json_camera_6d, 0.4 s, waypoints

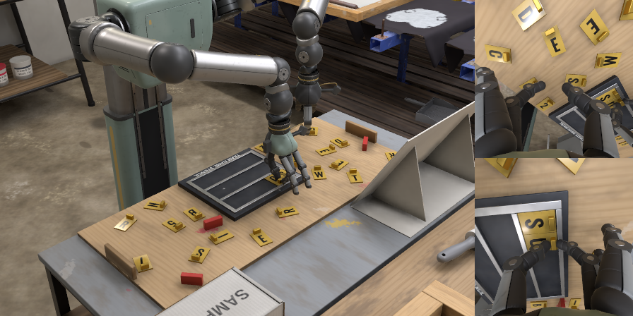R 122 53 1741, 6 87 49, 67 32 -67, 7, tips 0 -14 144, 23 81 144, 0 11 146, -23 77 145. L 209 -97 1879, 3 86 51, -5 51 -86, 26, tips 0 23 145, 23 -96 134, 0 -21 147, -23 -101 131. Base. Camera 987, -3 -86 -51
{"right": {"position": [0.122, 0.053, 1.741], "rotation": [0.743, -0.367, 0.559, 0.666, 0.325, -0.672], "gripper": 0.007, "thumb": [0.000, -0.014, 0.144], "index": [0.023, 0.081, 0.144], "middle": [0.000, 0.011, 0.146], "ring": [-0.023, 0.077, 0.145]}, "left": {"position": [0.209, -0.097, 1.879], "rotation": [0.998, 0.004, -0.058, -0.052, 0.512, -0.857], "gripper": 0.026, "thumb": [0.000, 0.023, 0.145], "index": [0.023, -0.096, 0.134], "middle": [0.000, -0.021, 0.147], "ring": [-0.023, -0.101, 0.131]}, "base": [0.000, 0.000, 0.000]}

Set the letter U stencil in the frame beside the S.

{"right": {"position": [0.122, 0.053, 1.741], "rotation": [0.743, -0.367, 0.559, 0.666, 0.325, -0.672], "gripper": 0.032, "thumb": [0.000, -0.023, 0.144], "index": [0.023, 0.098, 0.133], "middle": [0.000, 0.027, 0.146], "ring": [-0.023, 0.099, 0.132]}, "left": {"position": [0.209, -0.097, 1.879], "rotation": [0.998, 0.005, -0.058, -0.052, 0.513, -0.857], "gripper": 0.026, "thumb": [0.000, 0.023, 0.145], "index": [0.023, -0.101, 0.130], "middle": [0.000, -0.021, 0.146], "ring": [-0.023, -0.103, 0.129]}, "base": [0.000, 0.000, 0.000]}
